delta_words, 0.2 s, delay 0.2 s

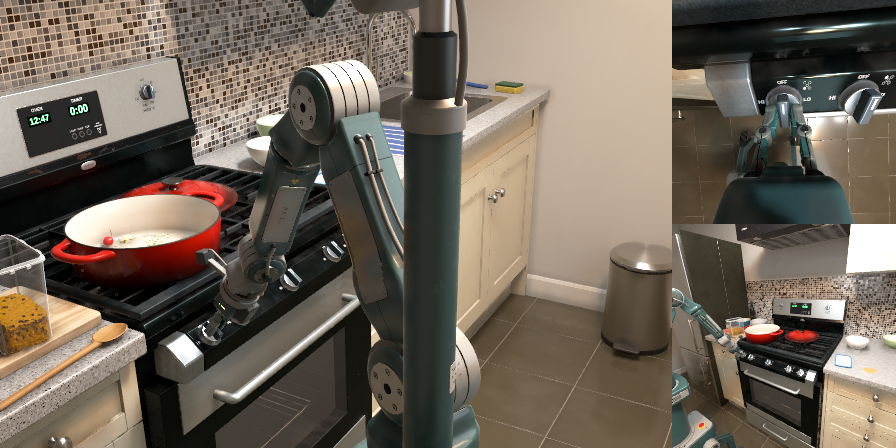R -235 662 1208, -50 81 31, 54 1 84, 12. Base. Camera 636, -1 36 93, 100 3 0

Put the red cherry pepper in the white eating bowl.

R right 1 near 1 cw 1 open 24 B500500500
